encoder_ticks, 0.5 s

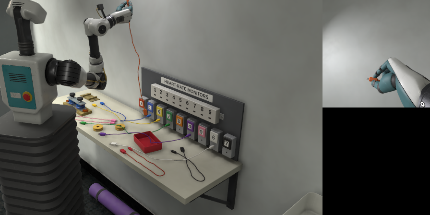R joints 60 -1 130 -35 -78 101, 435 -323 1591, 89 7 44, 9 -100 -3, 0, tips 14 36 124, 16 56 126, 6 45 63, -10 43 55, -22 42 51. Torso joints 445. Base. Camera -1326 -928 1829, 89 21 -41, 24 -97 1
2735,2031,3522,1653,1160,3202,0,14,36,124,16,56,126,6,45,63,-10,43,55,-22,42,51,445,0,0,2048

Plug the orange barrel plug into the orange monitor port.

2741,1980,3482,1812,1161,3284,0,20,69,109,23,24,109,6,45,63,-11,42,56,-22,42,51,445,0,0,2048
